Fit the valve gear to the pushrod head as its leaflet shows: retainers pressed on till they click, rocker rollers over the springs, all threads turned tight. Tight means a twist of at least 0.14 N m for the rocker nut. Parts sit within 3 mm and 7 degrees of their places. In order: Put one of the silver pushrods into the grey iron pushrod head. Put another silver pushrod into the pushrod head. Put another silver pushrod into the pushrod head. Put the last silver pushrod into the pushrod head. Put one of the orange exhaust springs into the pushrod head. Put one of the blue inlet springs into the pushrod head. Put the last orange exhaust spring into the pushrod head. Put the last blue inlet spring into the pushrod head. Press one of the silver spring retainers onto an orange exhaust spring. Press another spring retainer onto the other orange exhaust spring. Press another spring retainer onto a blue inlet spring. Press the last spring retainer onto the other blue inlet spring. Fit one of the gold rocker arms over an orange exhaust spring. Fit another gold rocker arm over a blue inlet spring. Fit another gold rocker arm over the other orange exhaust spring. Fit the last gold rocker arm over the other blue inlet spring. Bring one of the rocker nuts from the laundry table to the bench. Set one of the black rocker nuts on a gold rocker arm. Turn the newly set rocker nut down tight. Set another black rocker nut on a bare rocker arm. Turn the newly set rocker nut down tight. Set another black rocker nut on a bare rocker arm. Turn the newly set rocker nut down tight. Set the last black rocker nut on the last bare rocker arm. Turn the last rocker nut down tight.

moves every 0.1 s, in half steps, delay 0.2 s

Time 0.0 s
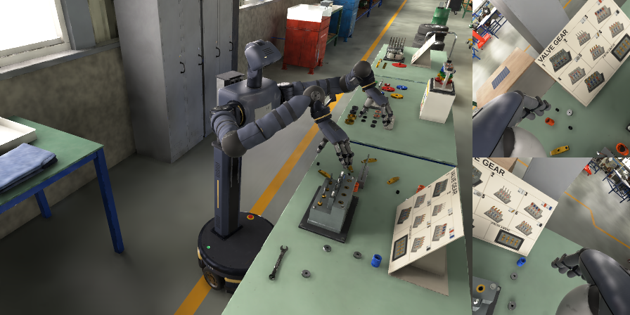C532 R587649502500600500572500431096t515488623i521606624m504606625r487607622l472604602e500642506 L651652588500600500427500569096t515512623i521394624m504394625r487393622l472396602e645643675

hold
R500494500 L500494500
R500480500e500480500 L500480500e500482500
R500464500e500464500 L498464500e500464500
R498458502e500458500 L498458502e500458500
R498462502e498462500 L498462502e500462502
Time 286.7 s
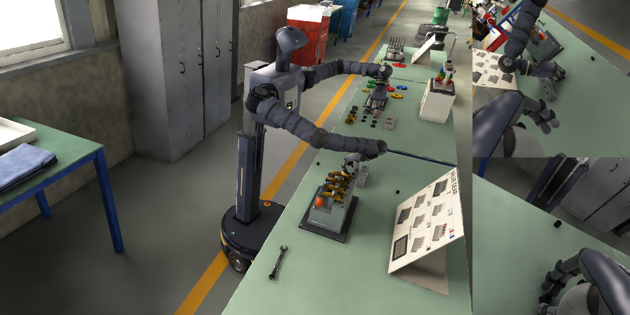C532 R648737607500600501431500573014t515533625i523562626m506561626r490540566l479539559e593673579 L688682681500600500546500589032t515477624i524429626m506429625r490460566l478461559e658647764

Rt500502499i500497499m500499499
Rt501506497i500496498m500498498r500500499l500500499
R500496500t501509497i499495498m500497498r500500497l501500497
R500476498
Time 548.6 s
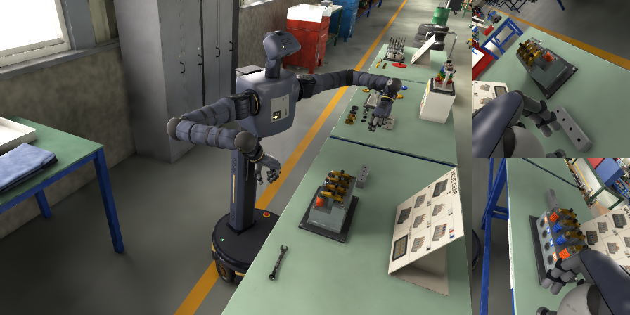C532 R530682510500600500589500546023t515528624i524566625m506566625r490541566l478539560e447645539 L673682627500600500562500578023t515473624i524434625m506434625r491460566l479461559e660647715

done
